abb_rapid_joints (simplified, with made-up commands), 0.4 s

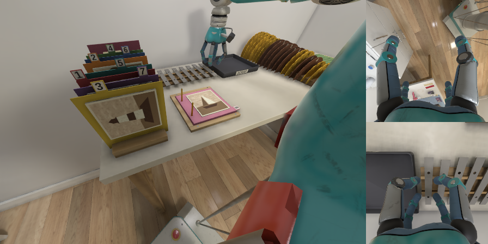R joints 32 68 -31 72 74 -85 -19, 454 -564 39, 0 0 -100, 92 39 0, 40, tips 0 -27 123, 27 0 123, 0 27 123, -27 0 123. L joints 81 105 -58 110 -67 103 -62, 344 467 347, 0 1 -100, 0 -100 -1, 126, tips 0 73 123, 73 0 123, 0 -73 123, -73 0 123. Torso joints 475. Base. Head -45 46. Camera 133 -57 248, 49 -49 -72, -71 -71 0
T_ROB_R: MoveAbsJ [32.2,68.0,-30.8,72.5,73.9,-85.0,-19.4], v10, fine, tool0;
T_ROB_R: g_MoveTo 40.4;
T_ROB_R: Set_thumb [0.0,-26.6,123.3];
T_ROB_R: Set_index [26.6,0.0,123.4];
T_ROB_R: Set_middle [0.0,27.2,123.4];
T_ROB_R: Set_ring [-27.0,0.0,122.9];
T_ROB_L: MoveAbsJ [80.6,104.8,-58.5,109.6,-67.2,102.9,-62.1], v10, fine, tool0;
T_ROB_L: g_MoveTo 126.1;
T_ROB_L: Set_thumb [0.0,72.7,123.1];
T_ROB_L: Set_index [72.8,0.0,123.1];
T_ROB_L: Set_middle [0.0,-72.8,123.1];
T_ROB_L: Set_ring [-72.8,0.0,123.1];
Set_torso [475.3];
Set_base [0.0,0.0,0.0];
Set_head [-45.0,45.9];

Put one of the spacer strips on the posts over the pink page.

T_ROB_R: MoveAbsJ [31.6,67.3,-31.1,72.2,73.3,-83.9,-19.4], v30, fine, tool0;
T_ROB_R: Set_thumb [0.0,-26.9,123.2];
T_ROB_R: Set_index [27.0,0.0,123.4];
T_ROB_R: Set_middle [0.0,26.9,123.3];
T_ROB_R: Set_ring [-27.4,0.0,122.5];
Set_base [-0.1,0.0,0.0];
Set_head [-44.9,45.9];
